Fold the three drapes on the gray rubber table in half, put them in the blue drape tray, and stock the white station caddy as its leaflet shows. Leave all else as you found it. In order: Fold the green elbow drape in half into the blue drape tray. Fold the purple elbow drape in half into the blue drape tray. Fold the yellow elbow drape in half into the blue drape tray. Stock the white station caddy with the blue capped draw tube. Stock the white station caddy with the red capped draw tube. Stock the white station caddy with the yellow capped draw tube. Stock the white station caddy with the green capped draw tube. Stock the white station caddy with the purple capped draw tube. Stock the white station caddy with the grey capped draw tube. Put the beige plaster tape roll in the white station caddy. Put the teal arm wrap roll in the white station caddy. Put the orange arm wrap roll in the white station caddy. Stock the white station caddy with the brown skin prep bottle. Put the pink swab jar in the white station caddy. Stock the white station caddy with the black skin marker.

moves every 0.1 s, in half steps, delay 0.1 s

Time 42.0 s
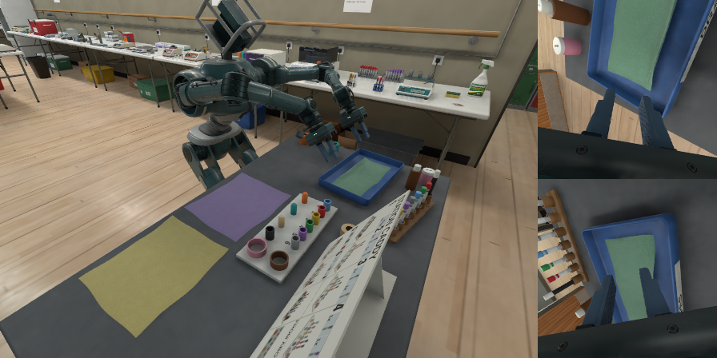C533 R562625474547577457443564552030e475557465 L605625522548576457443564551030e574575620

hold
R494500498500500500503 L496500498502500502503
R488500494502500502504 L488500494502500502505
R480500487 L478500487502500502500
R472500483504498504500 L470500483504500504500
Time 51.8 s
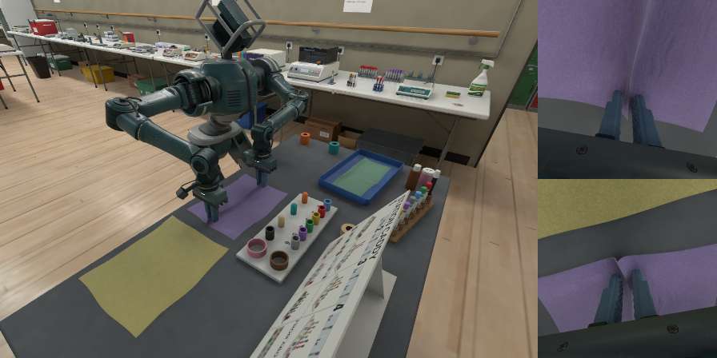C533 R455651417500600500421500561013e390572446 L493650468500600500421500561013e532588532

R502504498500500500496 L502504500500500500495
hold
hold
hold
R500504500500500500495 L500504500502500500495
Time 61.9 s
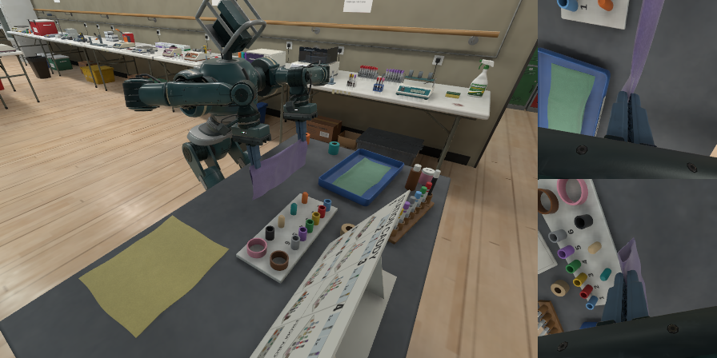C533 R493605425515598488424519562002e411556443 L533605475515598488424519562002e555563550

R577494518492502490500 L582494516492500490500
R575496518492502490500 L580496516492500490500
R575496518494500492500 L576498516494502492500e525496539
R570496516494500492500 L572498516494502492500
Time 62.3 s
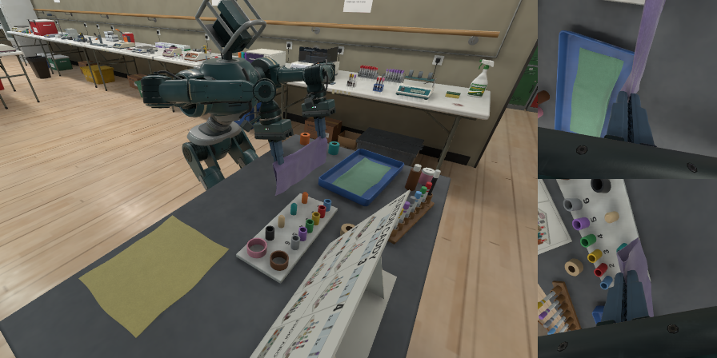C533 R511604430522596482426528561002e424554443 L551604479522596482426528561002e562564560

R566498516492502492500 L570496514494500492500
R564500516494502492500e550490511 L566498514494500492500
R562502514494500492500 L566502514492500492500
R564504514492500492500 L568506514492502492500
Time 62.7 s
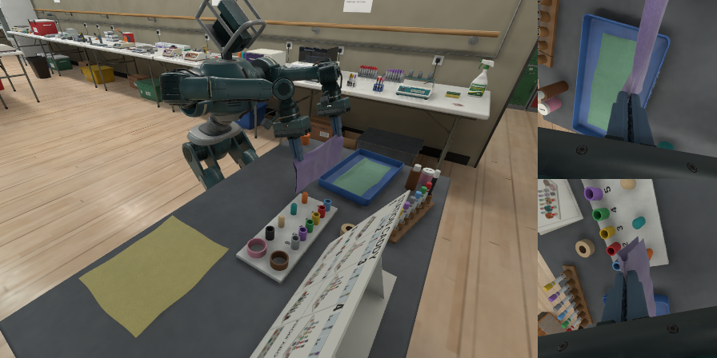C533 R526604433527594477428535561002e436552445 L566604482527594478428535560002e567564567

R568508516492502492500 L570508514494502492500
R570508516494502492500 L572510514494500492500
R571510518494500492500 L576510516492500492500
R573512518492500492500 L576510516492500492500
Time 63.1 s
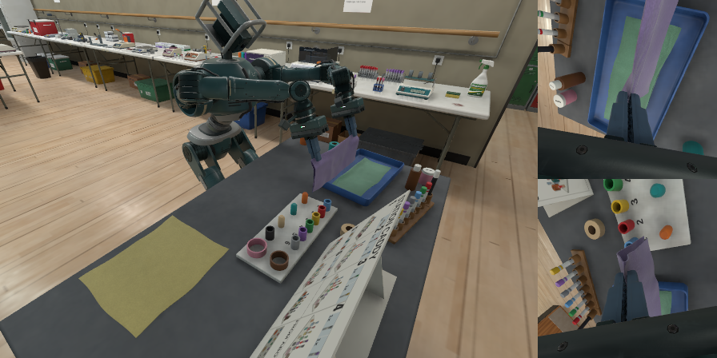C533 R541605436532591473431542559002e449553448 L582605485532591473431542559002e570566575

R573512518492502490500 L576512516492502492500
R572514516492502490500 L576514516492502490500
R572516516492500492500 L576514516492500490500e507506526
R569516518492500492500e559514538 L576516516494500492500
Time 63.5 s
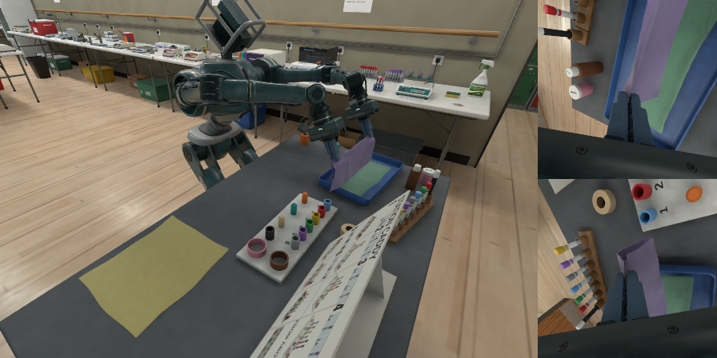C533 R555607440537587468434549557002e462555454 L596608488536587468434549557002e573570581

R568514516492502492500 L572514514494502492500
R566514514492502492500 L568516514492502492500
R562518514494500492500 L564516514494500492500
R558514514494500492500 L560514514494500492500
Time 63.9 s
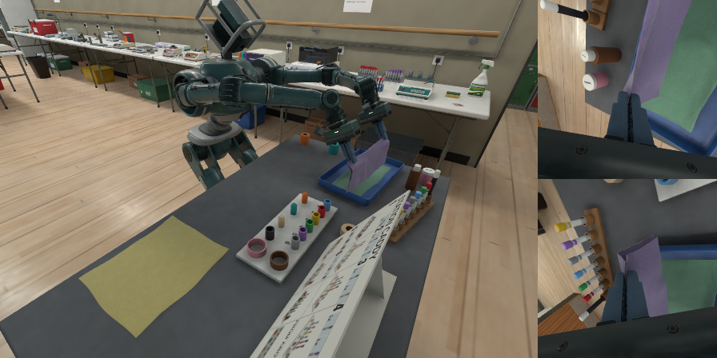C533 R571611443541583463438555555002e475560463 L613611491541583463438555555002e574572585

R552512512494502494500 L556512514494500494500
R548512511494502494500 L550512511494500494500
R542512509496500494500 L544512509496500494500
R534508505496500496500 L536508507498500494500
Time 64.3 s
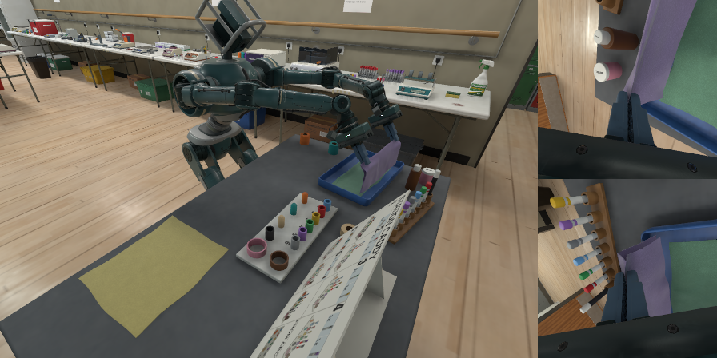C533 R583614446545580459441561553002e485566474 L626614494545579459441561553002e575575587

R526508505 L528506507498500496500
R518506505498500498500 L520506505498500498500
R512502502498500498500 L514504502
hold
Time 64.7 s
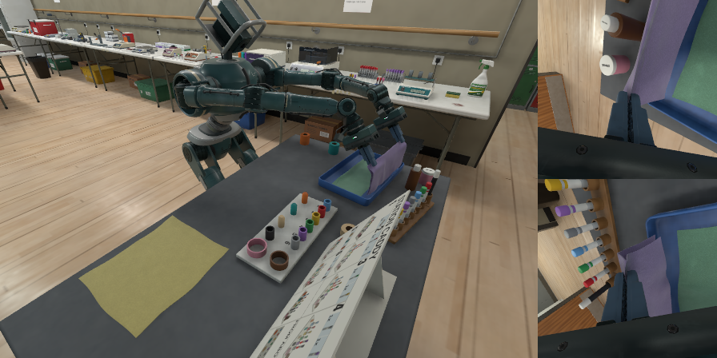C533 R591616448547577458442563552002e490571482 L633616495547577457443564552002e575577587

hold
hold
hold
hold
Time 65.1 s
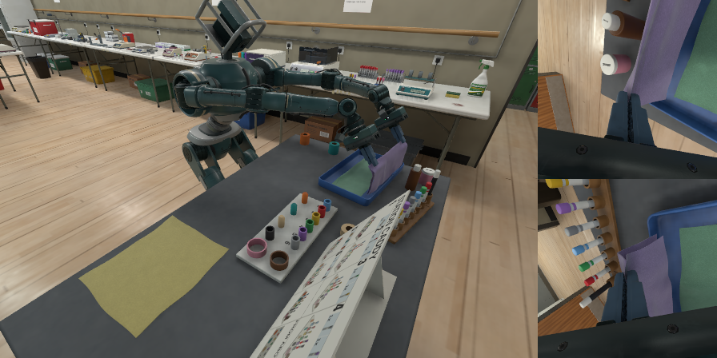C533 R591616448547577457443564551002e491571483 L634617495547577457443564552002e574577586

hold
hold
hold
hold
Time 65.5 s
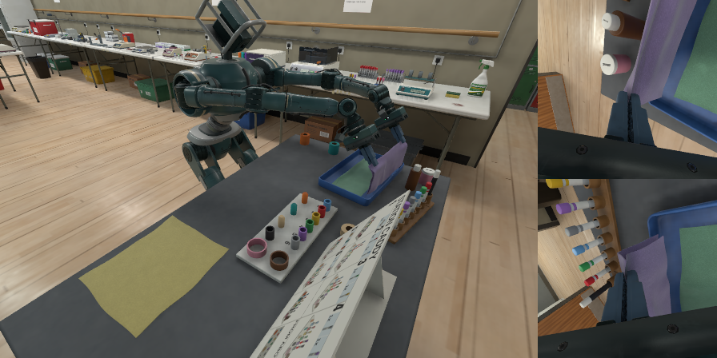C533 R591616448547577457443564551002e491571483 L634617495547577457443564552002e574577586

hold
hold
hold
hold
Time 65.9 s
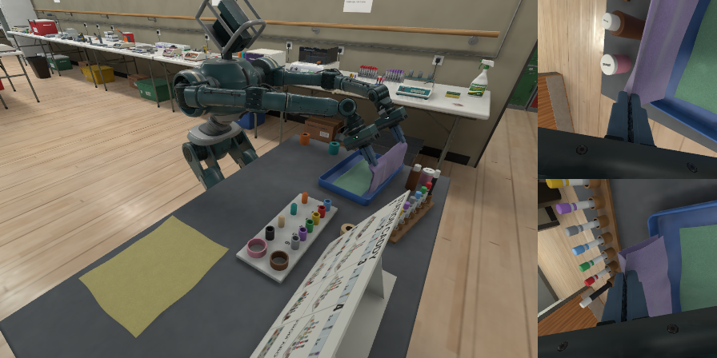C533 R591616448547577457443564551002e491571483 L634616495547577457443564552002e574577586

hold
R500504500 L500502502
R498508500 L500506502
R498512502 L498512504
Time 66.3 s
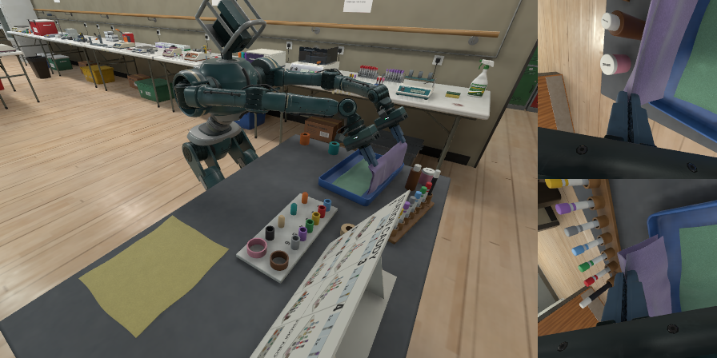C533 R591617448547577457443564551002e491571483 L634617495547577457443564552002e574577587

R496516502 L496516504
R494520504 L496520506
R494520504 L496522506
R494520506 L496522506
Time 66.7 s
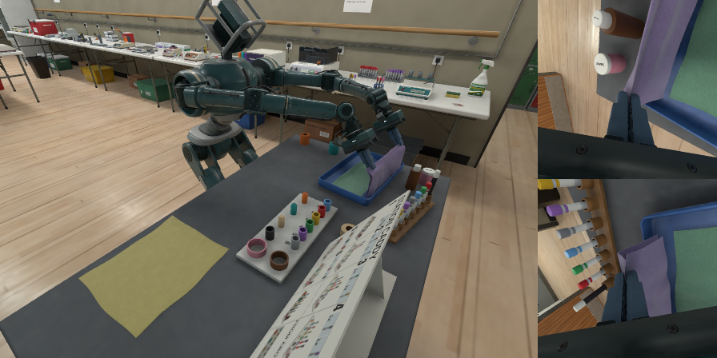C533 R590621449547577457443564551002e490572481 L633621496547577457443564552002e575579588

R492522506 L494522508
R490522506 L490522508
R490522510 L490522510
R486524514 L488524514
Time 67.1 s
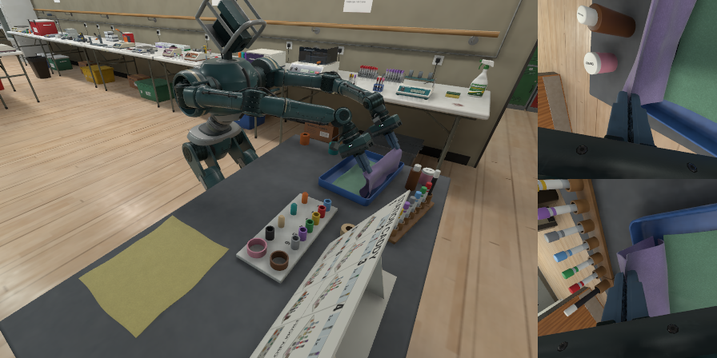C533 R589625450548577457443564551002e489572478 L631625498547577457443564552002e575581590

R484526514 L484526516
R484524514 L484526516
R482524515 L484526516
R482522515 L484524516
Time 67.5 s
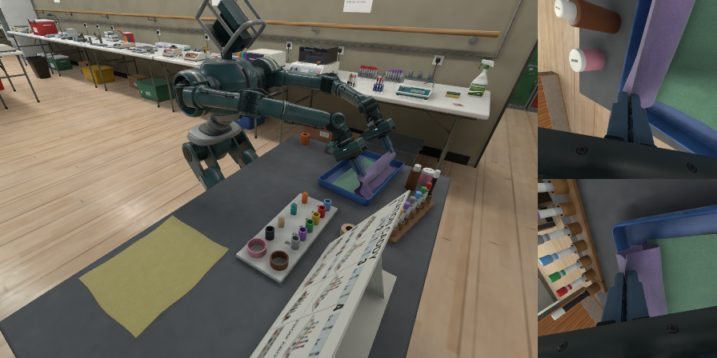C533 R585631454548577457443564551002e486572475 L628631501547577457443564552002e575583595

R482522515 L484522516
R482522515 L484520516e501498518
R482522515 L483520518e501498518
R482518515 L481518517
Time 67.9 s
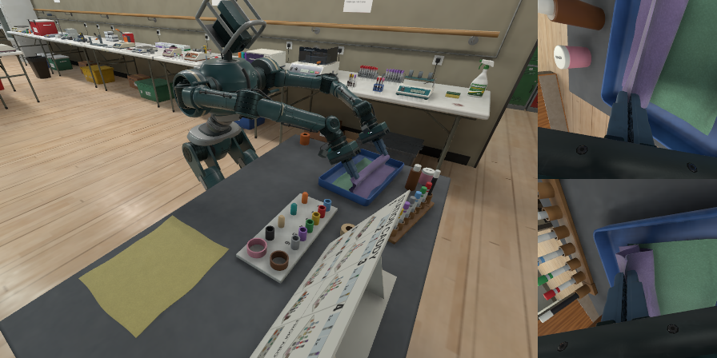C533 R581636457548577457443564551002e484572472 L624636504548577457443564551002e576584599

R482518515 L481520517
R482518513 L484518516
R484514514 L484514516
R484510514 L484512516
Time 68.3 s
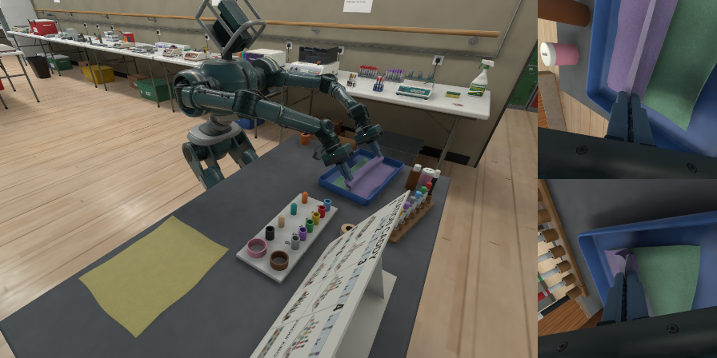C533 R577640461548577457443564551002e483571470 L620640508547577457443564551002e576585604

R484510514 L486512514
R484510514 L486510514
R484510514 L484510516
R484510514 L484510516
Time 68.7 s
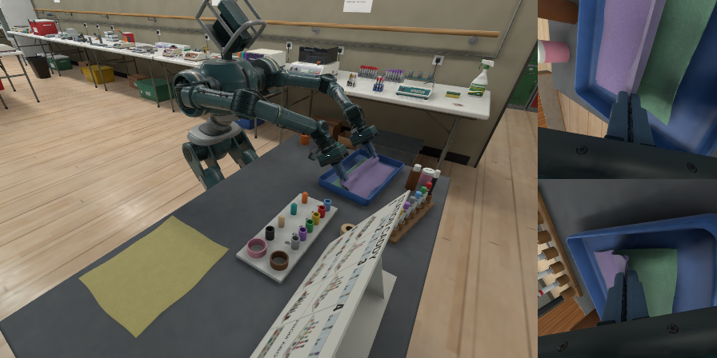C533 R574642464548577457443564551002e482571468 L616642511547577457443564551002e575586607

R484510514 L486508514
R484508514 L488508512
R486506512 L488508512
R488506510 L488506512
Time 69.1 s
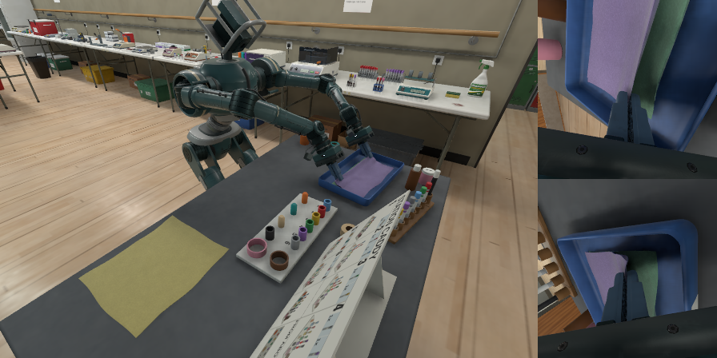C533 R570644467548577457443564551002e481570467 L613644514547577457443564551002e575587611

R490506508 L492504510
R494504506e504494504 L494504506
R496502504 L498502504
hold
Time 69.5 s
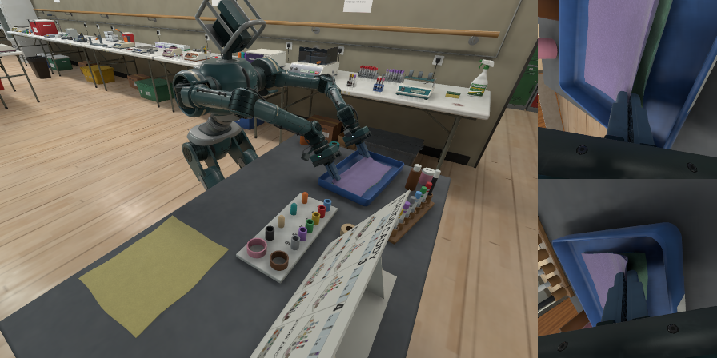C533 R569645469548577457443564551002e480570467 L611645516547577457443564551002e575587613

L500500500
hold
L500500500
R500500498500502500513 L500500500500500500512
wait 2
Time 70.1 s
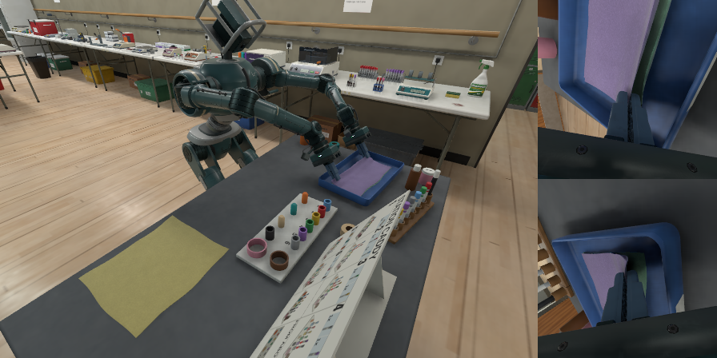C533 R568645469548577457443564552003e481569467 L611645516547577457443564551005e574587613

R500500502
hold
L500498500
hold
R500498500 L500498500
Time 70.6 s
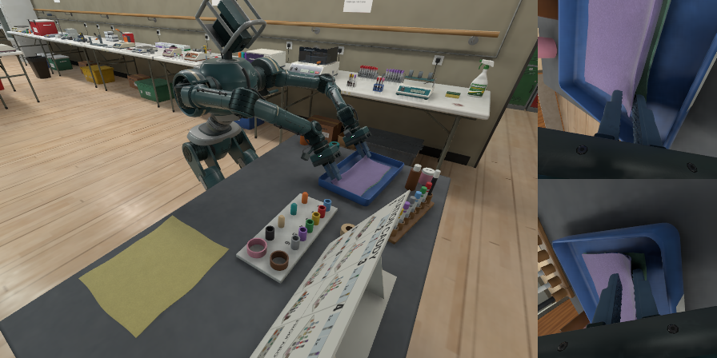C533 R568645469547577457443564552015e481569467 L611645516547577457443564551014e574587613

R500496500 L500498500
R498496502 L498496502
R496494504 L496494502
R496492504 L494492504
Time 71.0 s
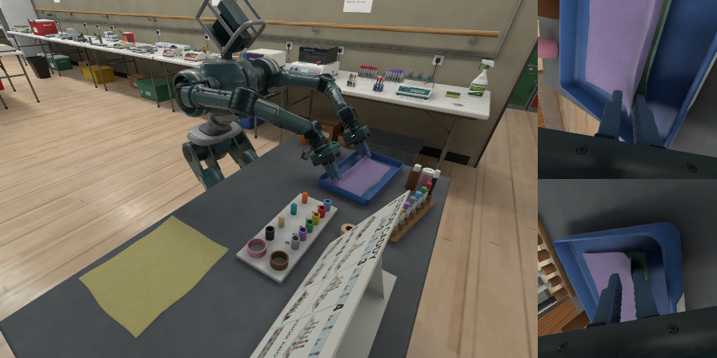C533 R568645469547577457443564552015e480569467 L611645516547577457443564551014e574587613

R494490506 L492490506
R492488508 L492488508
R492486508 L492486508
R492486508 L492484508
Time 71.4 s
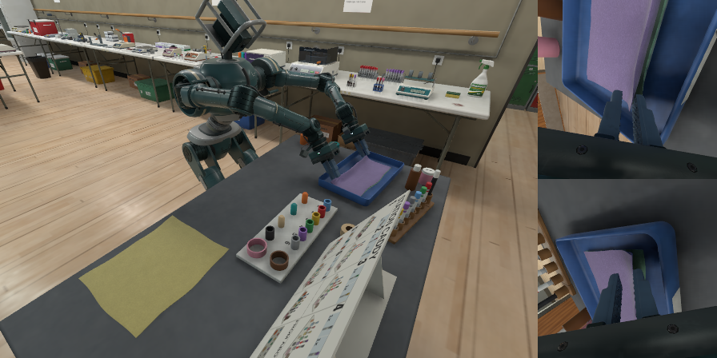C533 R567642470548577457444564552015e480567467 L609642517547577457443564551014e574586615

R492484508500500500503 L492484508500500500504
R492478506 L492480506
R494474506 L494476506500500500503
R494470506500500500503 L494470506
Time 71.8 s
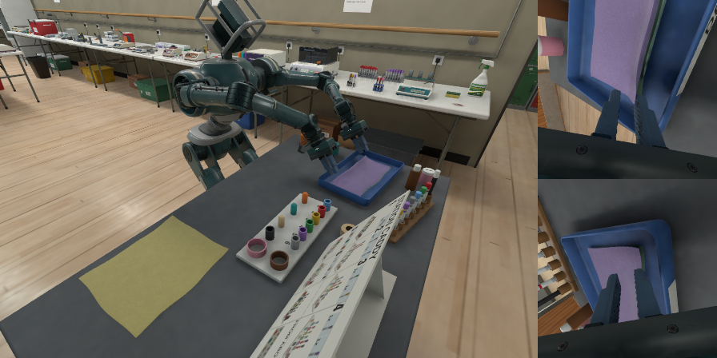C533 R565638472548577457444564552018e478564466 L608638519548577457443564551018e574585617

R494466506500500500506 L494464506500500500503
R494462506 L494460504
R494460506 L496462506500500500503
R494464504 L494466506
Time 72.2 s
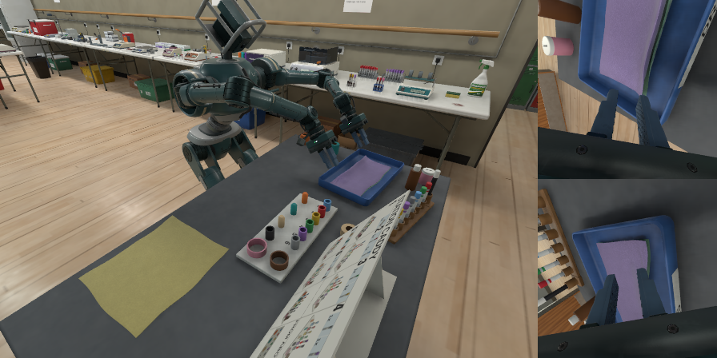C533 R564631473548577457444564552024e476559465 L606631520548577457443564551024e574582619

R496470504500500502506 L494468504500500500503
R498478504 L498476502
R498484502 L498486502
hold
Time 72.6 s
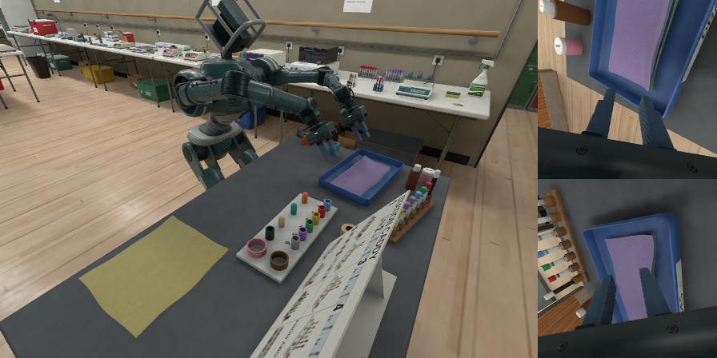C533 R563624474547577457443564552030e475555465 L605624521548577457443564551030e574580621

hold
hold
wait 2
B500498500
B500495500
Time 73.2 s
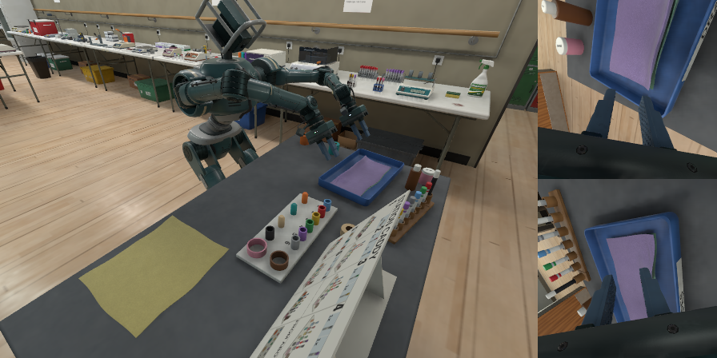C533 R562623474547577457443564552030e475555465 L605623522548577457443564551030e574580621

L500498498 B501492500
B501488500
B502485500
B502482500
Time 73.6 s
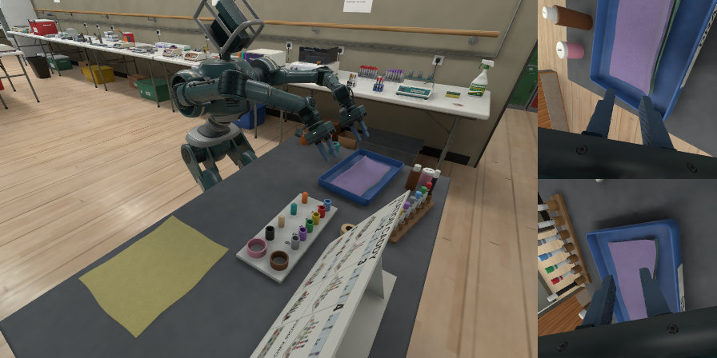C533 R560623472547577457443564552030e473555462 L603623519548577457443564551030e572580618

B502479500
B502476500
B502474500
B503472500
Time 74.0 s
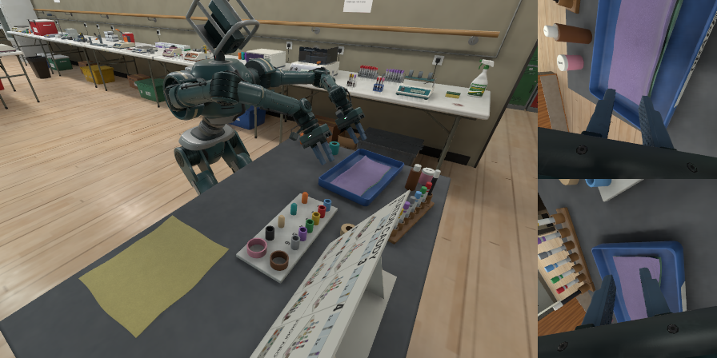C533 R555623464547577457443564552030e467555455 L598623511548577457443564551030e566580611

B503469500
B503467500
B503466500
B503464500
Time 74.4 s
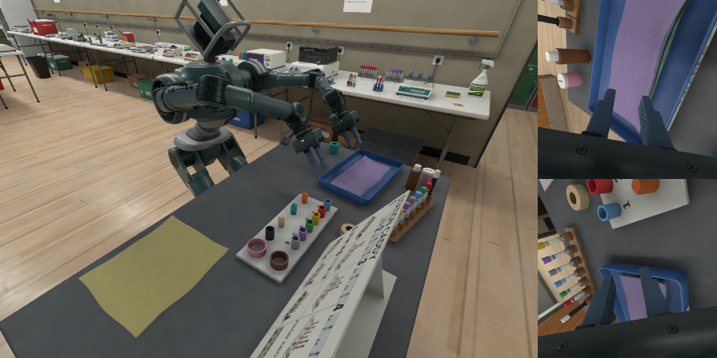C533 R547623453547577457443564552030e459555444 L589623500548577457443564551030e558580600

B503463501
B504463501
B504462500
B503462500
